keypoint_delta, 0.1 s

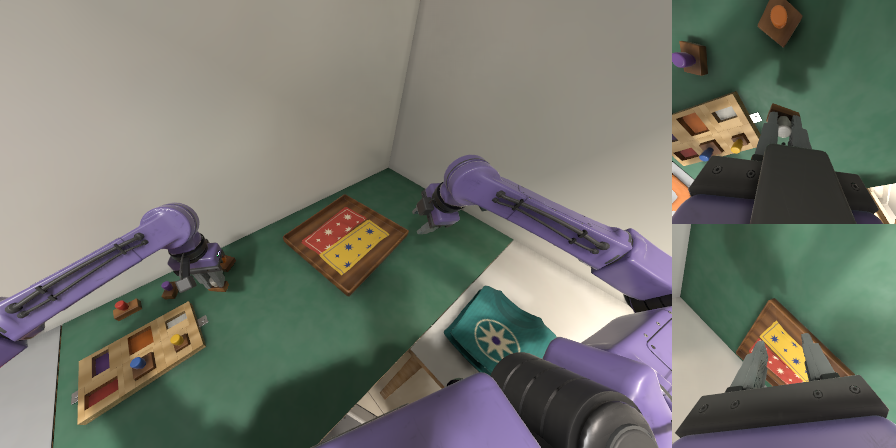R 234 434 435, -8 91 40, 9 41 -91, 49. L -313 516 298, 0 100 0, 99 0 14, 19. Base. Camera 618, 0 72 70, 100 0 0

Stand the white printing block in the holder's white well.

R500500500500499500500499500 L455500472480500502520500498 B500500500
